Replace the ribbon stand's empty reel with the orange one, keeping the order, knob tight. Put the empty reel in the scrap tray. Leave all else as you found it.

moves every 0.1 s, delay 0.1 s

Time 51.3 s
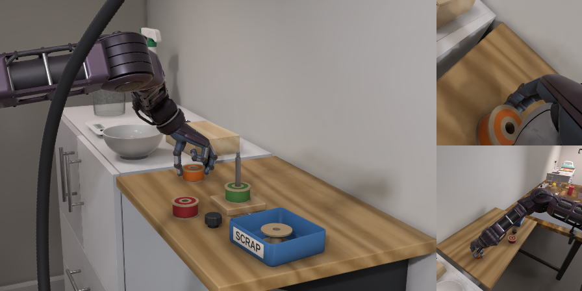C515 R488603583500600500595500532045t513509604i520566605m506568605r492534551l483533547e462533512

R499495500
R499486500i500494500r500500498l500500498
R499472500
R499459500
R499451499r499501498l500501499
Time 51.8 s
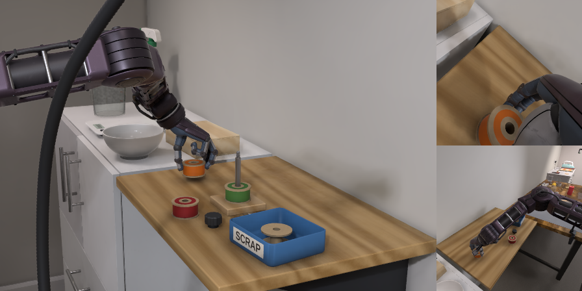C515 R488598583500600500595500532045t512510604i520567605m506568605r492534549l482533545e462530511

R501447497
R504450491
R509458482
R515470472
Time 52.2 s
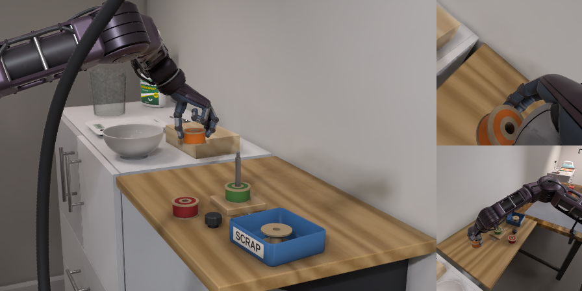C515 R489579581500600500595500532045t512510604i520567606m506568605r491534548l482534544e460520507

R520481462
R524489455
R526494451
R526496450
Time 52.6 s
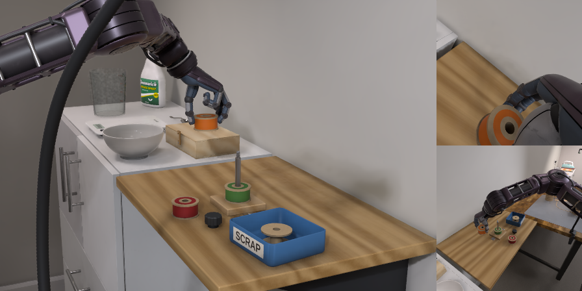C515 R497570568500600500595500532045t512510604i520567606m506568605r491534548l482534544e461516494

R525497451
R524498455t502513499i499494499r500501499l500501499
R520501461
R515506472
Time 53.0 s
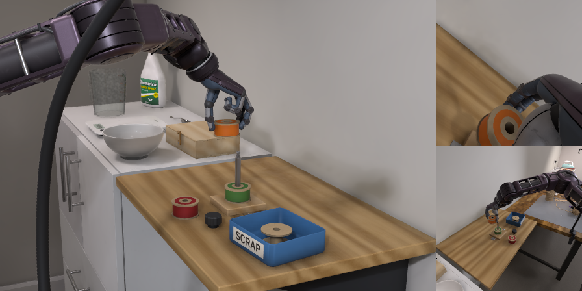C515 R507569549500600500595500532045t512510604i520567605m506568605r491535548l482534543e461517477

R508512484
R503512494
R500507499
hold
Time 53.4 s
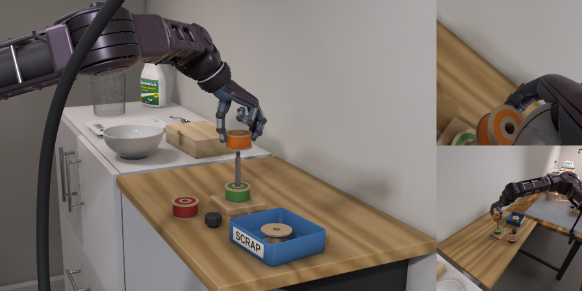C515 R512573541500600500595500532045t513510605i520567605m506568605r491535547l482535543e461521471

R499499500
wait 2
R498500501
R498501501501500501500
R498503501
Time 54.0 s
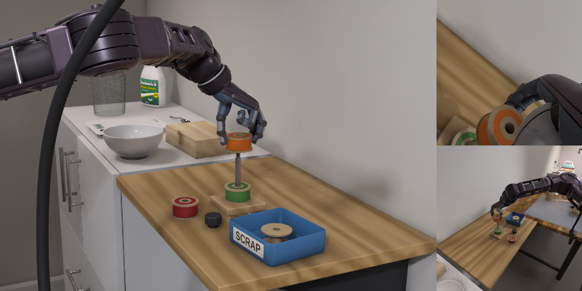C515 R512574540500600500595500532045t513510605i520567605m506568605r491535547l482535543e461521471

R499504501501500501500
R499505501
R499505500
R499505500
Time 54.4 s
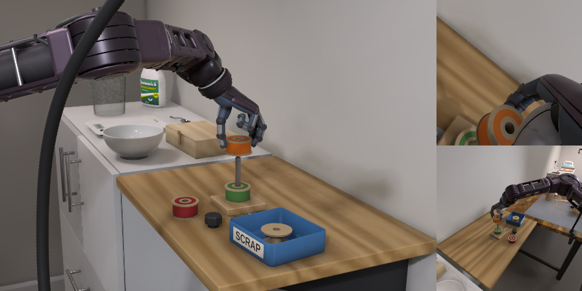C515 R512576541498600501595501532045t513510605i520567605m506568605r491535547l482535543e462522471

R499505500
R499505501
R498505501e500499501
R498504501
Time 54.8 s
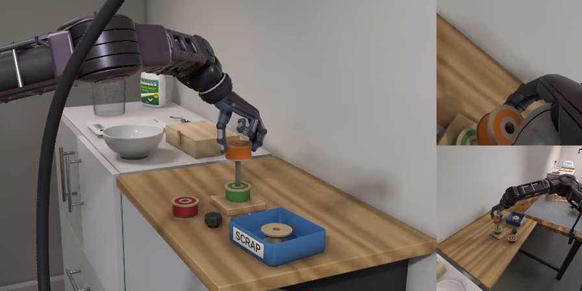C515 R512578540498600501595501532045t513510605i520567605m506568605r491535547l482535543e462523471

hold
R499501501
hold
hold
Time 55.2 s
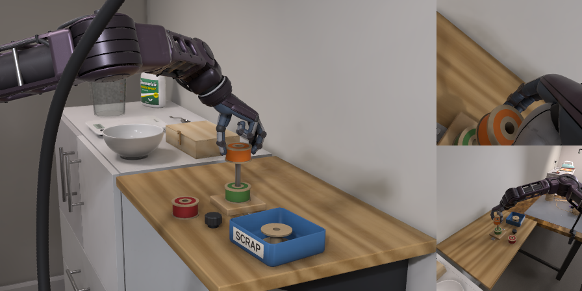C515 R511579540498600501595501532045t513510605i520567605m506568605r491535547l482535543e462523471

hold
R499509500
R499520500
R499528500
R499528501
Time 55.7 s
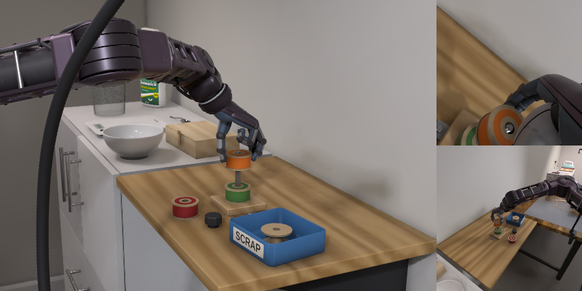C515 R512584540498600501595501532045t513510605i520567605m506568605r491535547l482535543e462525471

R499522501
R499514501t500510499i499495500m500496500r500501500
R498506501t500503500i500498500m500499500r500501500
R499503501t500499500i500501500m500501500r500499500
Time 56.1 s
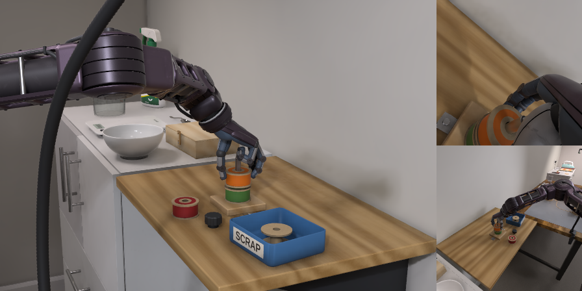C515 R512592540498600501595501532045t513510605i520567605m506568605r492536547l482535543e464529472

Rt500497500i500503500m500503500r500499500
Rt500495500i500505500m500505500
Rt500493500i500508500m500507500r500499503l500499503
Rt500495500i500506500m500505500
